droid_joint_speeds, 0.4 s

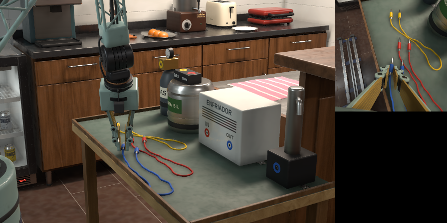R joints -36 47 125 131 11 -159, 577 459 44, 14 28 -95, 90 -43 0, 14. Torso joints 160. Camera -10 -1033 651, 43 85 -30, 89 -46 -1

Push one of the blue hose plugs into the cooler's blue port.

[0.25, -0.16, 0.05, -0.29, 0.02, 0.73, 1.00, 0.000]
